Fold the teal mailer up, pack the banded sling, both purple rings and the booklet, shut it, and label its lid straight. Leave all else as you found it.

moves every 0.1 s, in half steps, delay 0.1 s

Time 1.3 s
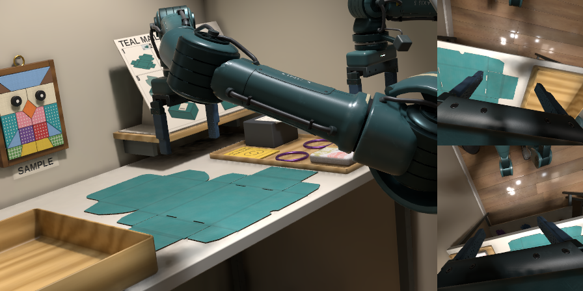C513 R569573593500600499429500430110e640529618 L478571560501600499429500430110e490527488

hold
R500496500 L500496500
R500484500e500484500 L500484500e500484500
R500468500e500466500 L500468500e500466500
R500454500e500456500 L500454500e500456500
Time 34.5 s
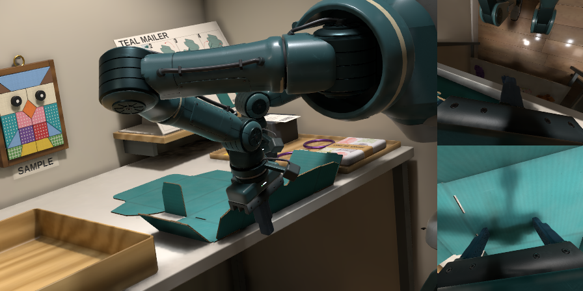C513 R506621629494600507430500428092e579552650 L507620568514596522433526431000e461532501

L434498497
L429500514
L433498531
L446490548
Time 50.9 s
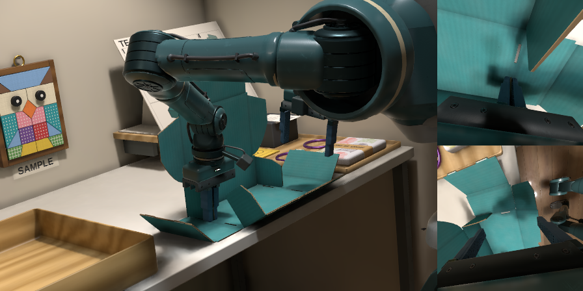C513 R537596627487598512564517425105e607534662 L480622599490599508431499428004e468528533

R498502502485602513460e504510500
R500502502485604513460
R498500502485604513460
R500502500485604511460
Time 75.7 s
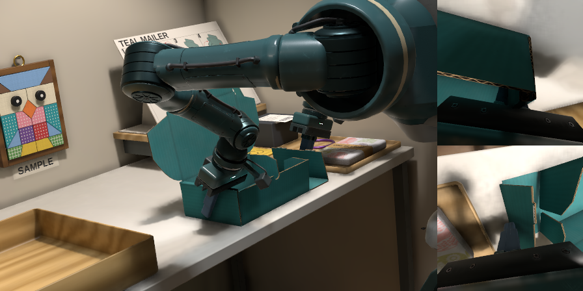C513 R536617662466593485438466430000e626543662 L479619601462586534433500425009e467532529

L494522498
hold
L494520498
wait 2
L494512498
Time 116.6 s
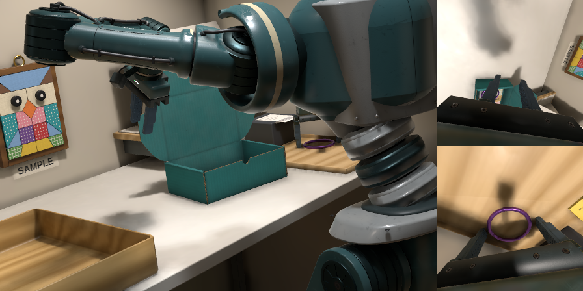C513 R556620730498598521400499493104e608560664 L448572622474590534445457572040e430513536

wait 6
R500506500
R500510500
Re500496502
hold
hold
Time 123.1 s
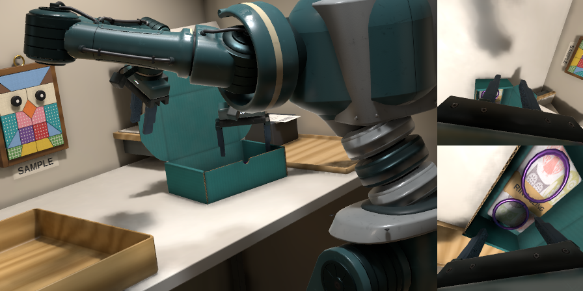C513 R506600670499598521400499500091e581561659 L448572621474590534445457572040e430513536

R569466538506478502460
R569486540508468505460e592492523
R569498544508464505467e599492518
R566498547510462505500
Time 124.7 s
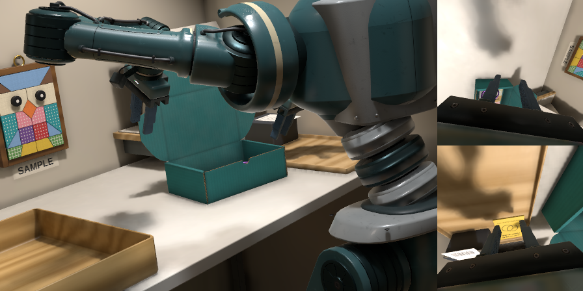C513 R524608712457588522448496414040e614561663 L448572622474590534445457572040e430513536

R450542554510462505500
R460534547510468505500
R478518526506482504500
hold
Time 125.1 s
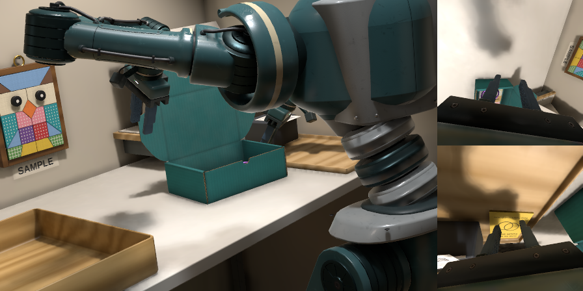C513 R516615722450585516468499405040e601562663 L448572622474590534445457572040e430513536

R498500500
hold
R498504500
R492510501
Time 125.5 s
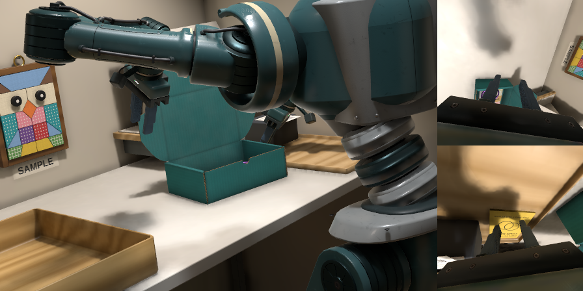C513 R516615722449585517468499405040e600562663 L448572622474590534445457572040e430513536

R488516503
R492516501
R498514500
R500514500
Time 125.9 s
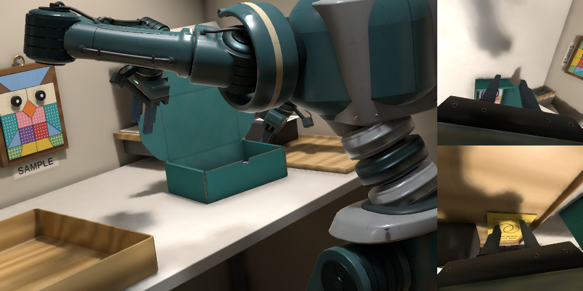C513 R514618722449585517468499405040e598563662 L448572622474590534445457572040e430513536

R500514500
R500514500
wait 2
R504514496
R513514491
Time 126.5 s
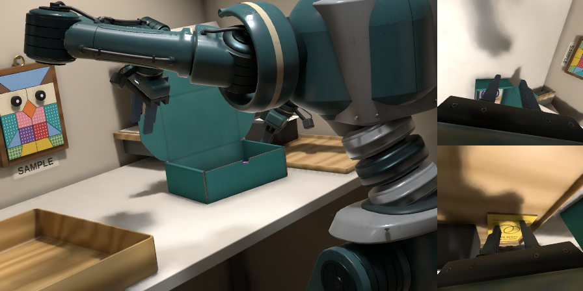C513 R514618722449584517468499405040e598563662 L449572621474590534445457572040e430513536

R528516476e546506502
R543516461
R550516454
R550516454
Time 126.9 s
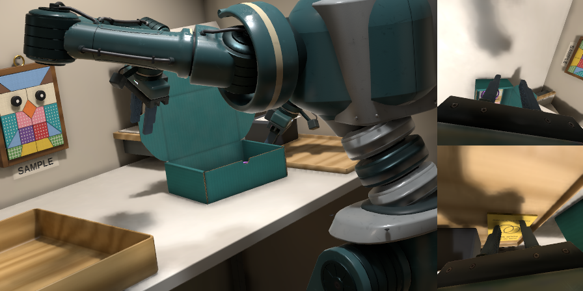C513 R519618717448584517468500405040e610565662 L448572621474590534445457572040e430513536

R552516456
R554516456
R557516462
R561516469
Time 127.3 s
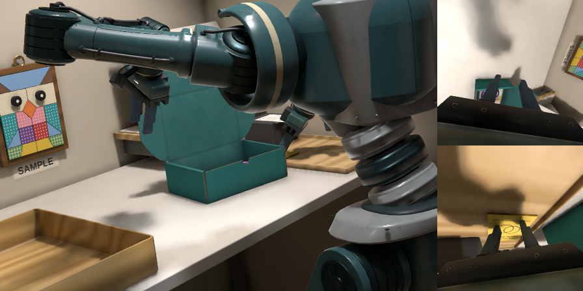C513 R529618709448584517468500405040e624566659 L448572621474590534445457572040e430513536

R564516477
R561516485
R543516491
R520514496498498494510
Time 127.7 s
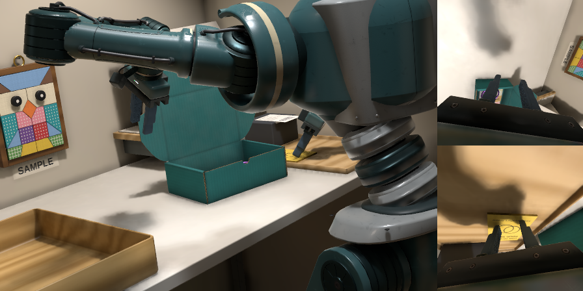C513 R541619705448584517468499405040e634564656 L448572621474590534445457572040e430513536

R508504497
R506494498498502496540
R498488502496516496540
R489484509497530492540
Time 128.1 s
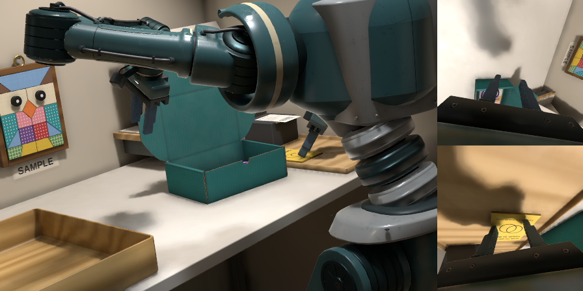C513 R542618705450585517466499406063e634563657 L449572622474590534445457572040e430513536

R485486511495536490540
R487488511495538490534
R489488511495538492500
R489488509495536492500e467492513
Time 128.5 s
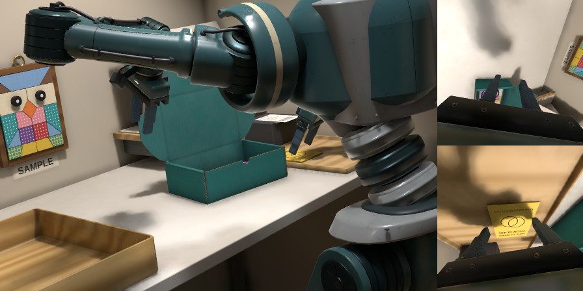C513 R540615707462589525443499418099e628563659 L448572622474590534445457572040e430513536

R493492508496522496500
R498498502498508498500
hold
hold
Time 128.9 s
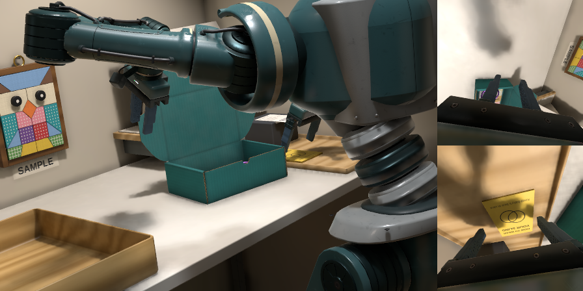C513 R539614708469591528432499427110e625562660 L448572622474590534445457572040e430513536

R497520492500502500500
R495536488500504500500
R497536488
R498522496
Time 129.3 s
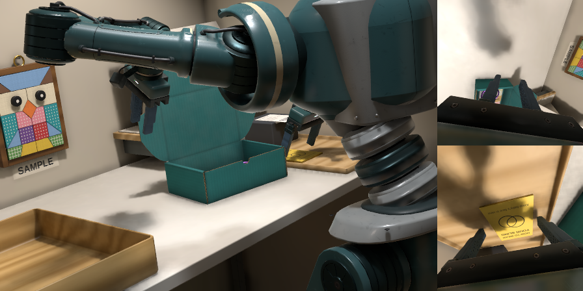C513 R538618707469591528431499428110e624564660 L448572622474590534445457572040e430513536

R500516500
R500514500
R502516500
hold
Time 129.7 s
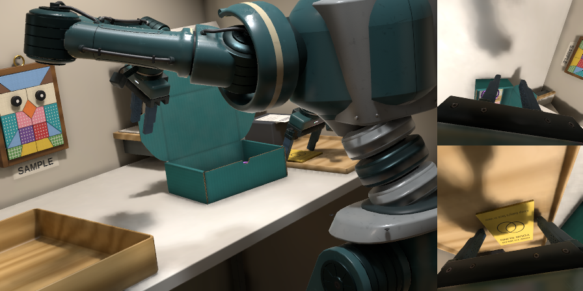C513 R538620706468590529431499428110e624565659 L449572621474590534446457572040e430513536

hold
R502514500500502498488
R502512500500502498476
R502510500
hold
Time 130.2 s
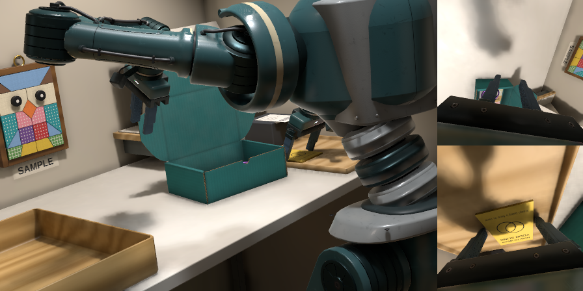C513 R538620706468590529430499428095e624565659 L448572621474590534445457572040e430513536

hold
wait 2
R504506500500498498500
R506476494500492498500
R513444485500484498500
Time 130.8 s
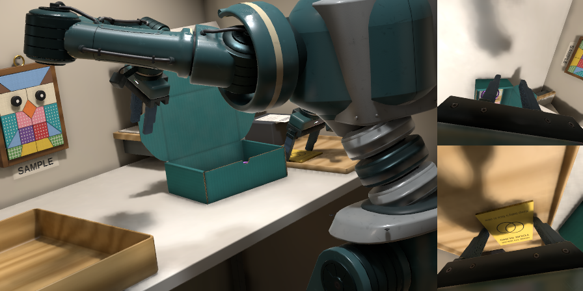C513 R538619705468591529432500427094e625565659 L448572622474590534445457572040e430513536

R514430477500476500500
R514442469498468500500
R507450464500464500500
R497452462500462498500
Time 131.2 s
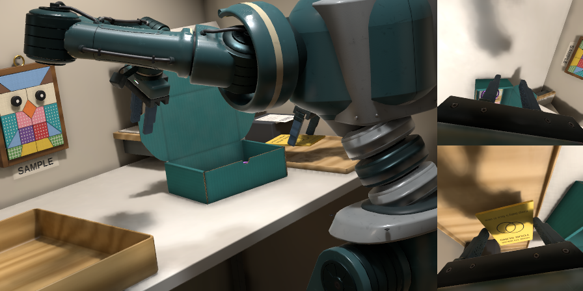C513 R541606699463590521449500414094e632559659 L448572622474590534445457572040e430513536

R481458458500464498500
R469464459500464500500
R459476461498464500500
R453484462498464500500
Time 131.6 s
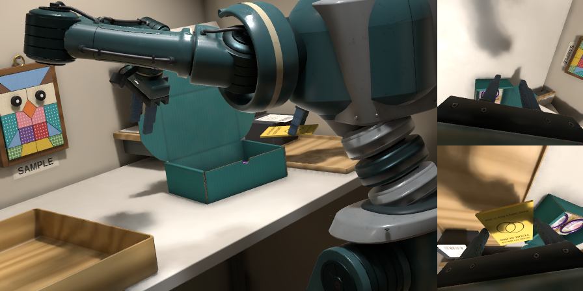C513 R535598691459591511474500403094e630557661 L448572622474590534445457572040e430513536

R447494464500464500500e459498513
R445500466500464500500e455498512
R444500468500464500500
R446502468500464500500
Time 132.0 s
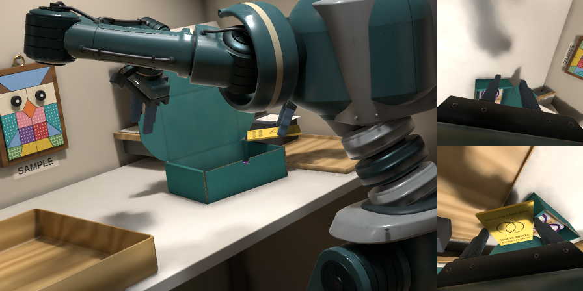C513 R524597683458591499501499400094e620557664 L448572622474590534445457572040e430513536

R446502468500464502500
R447502466500464500500
R447502466500464500500
R447502466500464500500
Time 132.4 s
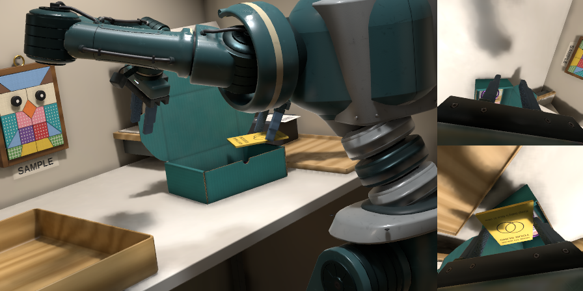C513 R513598676460591487528499404094e608558665 L448572622474590534445457572040e430513536

R448502468502464500500
R447502466502464500500
R437502461500474500500
R433502459500486500500
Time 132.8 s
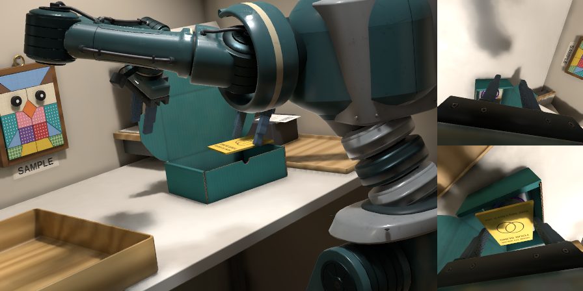C513 R501598668464591478550499414094e594558664 L448572622474590534445457572040e430513536

R456500472500494500500
R485500489
R500500500
hold
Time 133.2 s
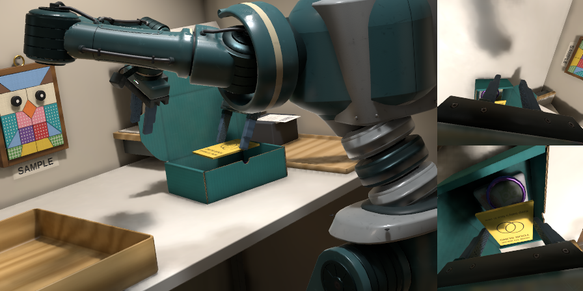C513 R495598665464591477553500415094e589558663 L449572622474590534446457572040e430513536

R500504500
R504522496
R506544494
R506556494
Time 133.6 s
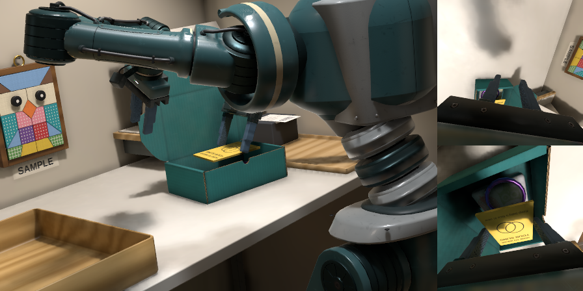C513 R496603664464591477553499415094e590560662 L448572622474590534445457572040e430513536

R502554498e504516494
R502542500e502512496
R500528500
R500516500
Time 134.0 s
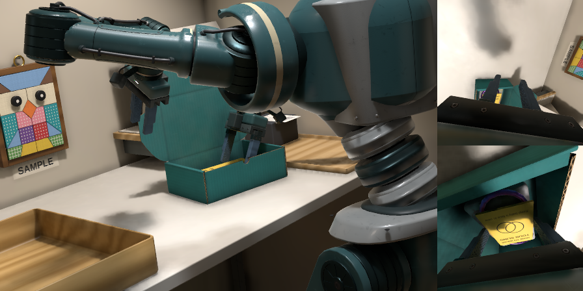C513 R496611664464590477552499415094e590563661 L448572621474590534445457572040e430513536

hold
hold
R500500502500500500500
hold
hold
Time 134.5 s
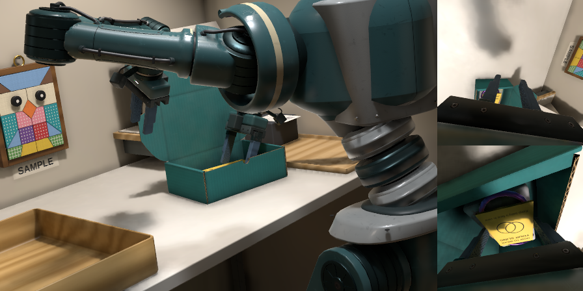C513 R496611664464590477552499415094e590563661 L448572622474590534445457572040e430513536

hold
R500502500500500500511 L539492519504500502522
L575486536508500505500
R500502500 L595484546508502507500
R502492500 L591482547509500507500e530454597
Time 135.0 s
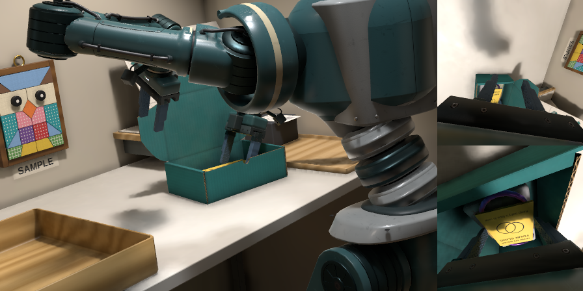C513 R496612664464590477552499415105e590563661 L458570626472589537447454571059e432508548

R511460507 L580474556509500507500e539454595
R528426520 L563464569509500507500e541462586
R550418532502500502500 L538456581510500505500e541472569
R565426537502500502460 L517450590509500507500e536474555
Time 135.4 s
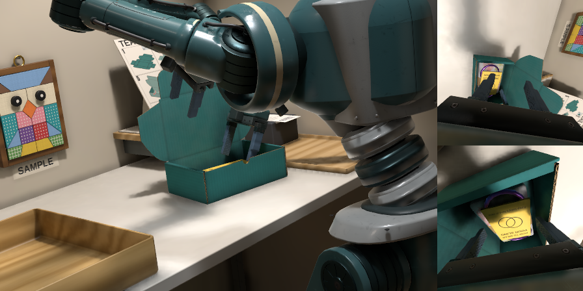C513 R500601667464590477552500415105e596558664 L473564640467584543449446567062e440499567

R575432542 L505446591509502507500e534480549
R579434546500500502500 L501446590511502507500e535484545
R574434552502502504500 L499448590511500507500
R568432554502502504500 L497452588509500507500
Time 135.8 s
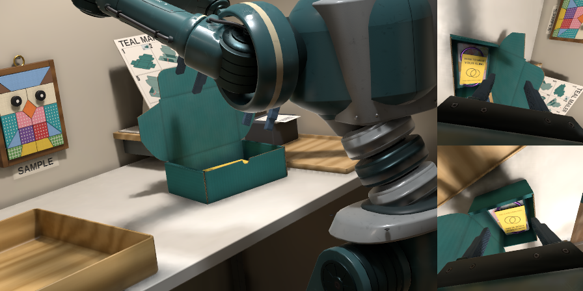C513 R516587676462590478552502415078e610552666 L474553659463579548452439563062e448496577

R562430557 L491484565506500504500
R551430560500500504500 L481520541
R519440570502502504500 L476540528
R480454579502502504500 L478542526
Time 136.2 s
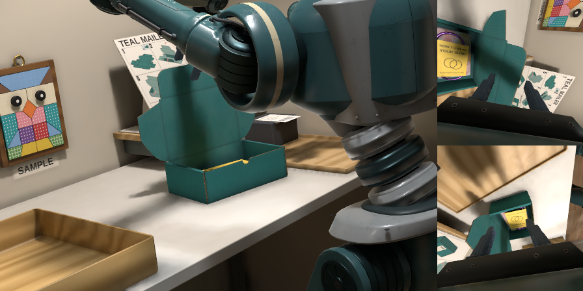C513 R528572689458589479551504414065e614545668 L472552671461577551454436561062e451499583

R442474580 L480542526
R426492570502502502500 L480538525
R447500542502502502500 L487524515
R479502516
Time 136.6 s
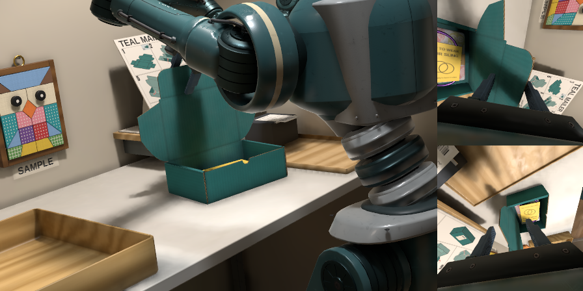C513 R516567704456588480550505414065e596539668 L467560677461577551454436561062e451503586

hold
hold
hold
hold
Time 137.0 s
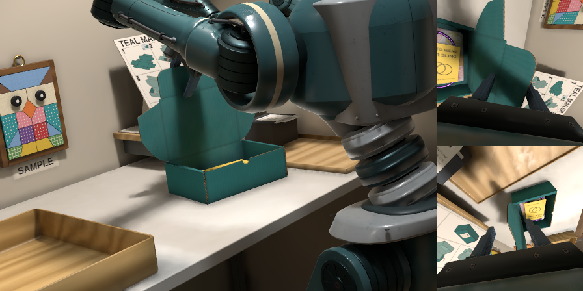C513 R515567705456588481550506414065e595539668 L467560677461577551454436561062e451504586

hold
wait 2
L502500496511500507491e502490496
L507500492521500516482
L509502491526500520500
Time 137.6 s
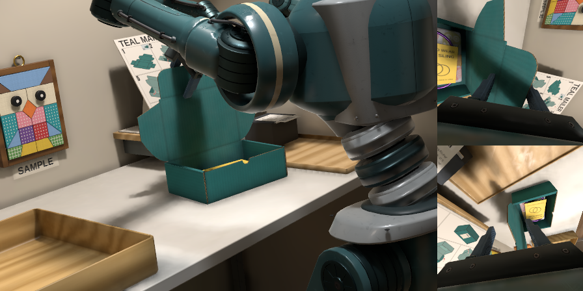C513 R515567705456588481550506414065e595539668 L468560676457570557458429556054e451502585

L509504491526500520482
L507510491527500518500
L504516494525500518490
L504520494525500520490
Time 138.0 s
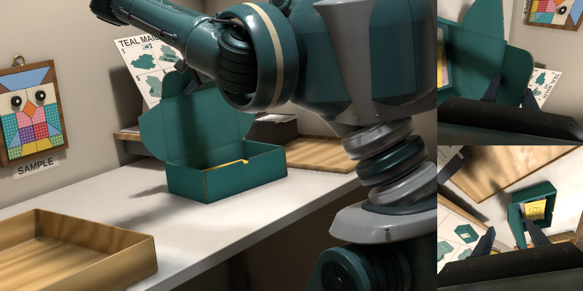C513 R515567705456588481550506414065e595539668 L470560674448551569469414541031e451503586

L504520494526500520490
L504522494527500518488e512522525
L502520496527500518487
L502516498526500520500
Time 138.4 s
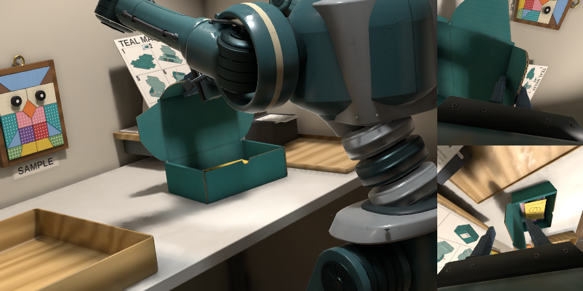C513 R515567705456588481550506414065e595539668 L471562673443529577482404523012e453507590

L500514498525500518540
L498500502508500507540
L496486506490500495540
L493476508483500489500
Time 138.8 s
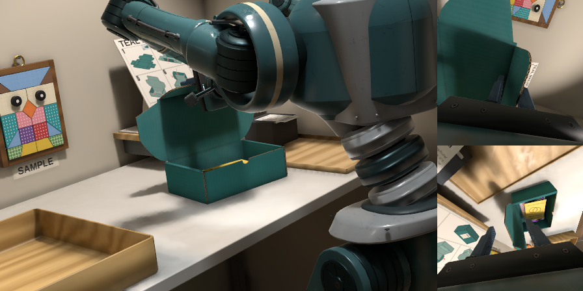C513 R515567705456588481550506414065e595539668 L471562673441520578488402516035e454508592

L496476504481500486500
L514474481e499468482
L536474453e507470489
L547474438e509474493
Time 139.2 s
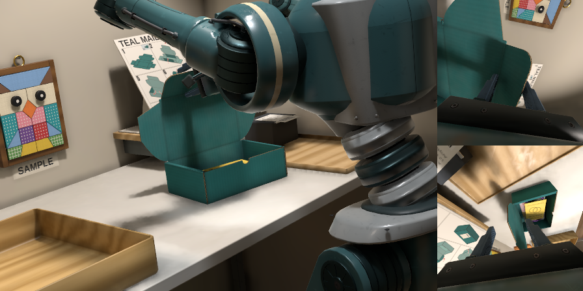C513 R515567705456588481550506414065e595539668 L474557669443531576482405525056e453502588

L541476439498500498509e503478490
L510486445491502487500e477484462
L480498450484504475500e447492430
L462504451482506469500e435500407
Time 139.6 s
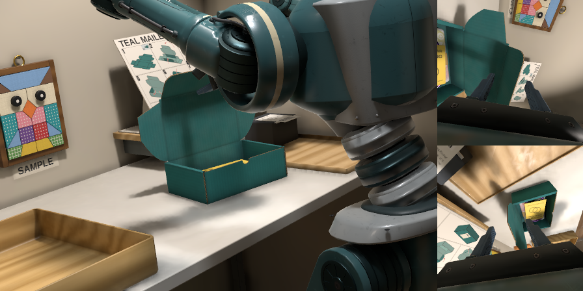C513 R515567705456588481550506414065e595539668 L477553657448540575474409531065e448499580

L462506451480508468500e438504399
R500502500 L464504451480508468500
L462502453480506468500
L457506457480506468500
